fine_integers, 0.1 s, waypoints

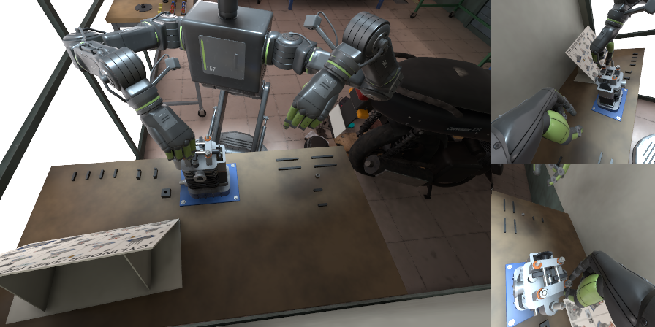R 523 30 1027, 1 -1 -100, 42 91 -1, 8, tips 16 31 125, 15 62 126, 7 45 69, -10 41 62, -21 41 56. L 404 273 1093, -8 -25 -97, -94 35 -1, 11, tips 15 -28 125, 15 -65 126, 7 -43 74, -10 -40 66, -22 -39 59. Base. Camera 822 246 1498, -54 -10 -83, -24 97 3
52293,3042,102668,6664,30602,-156,755,1600,3081,12461,1538,6183,12621,676,4488,6946,-974,4137,6192,-2100,4081,5570,40405,27310,109293,16691,-23969,2299,1080,1536,-2835,12477,1504,-6512,12551,658,-4320,7409,-979,-4045,6562,-2155,-3882,5913,0,0,0

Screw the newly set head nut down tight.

52281,3052,102676,6871,30576,-227,259,295,3533,12435,2683,5835,12589,675,4481,6865,-985,4151,6015,-2155,4085,5439,40428,27294,109251,16688,-24110,2241,1063,1522,-2848,12476,1447,-6582,12546,648,-4352,7358,-981,-4047,6578,-2132,-3883,5915,21,-42,0
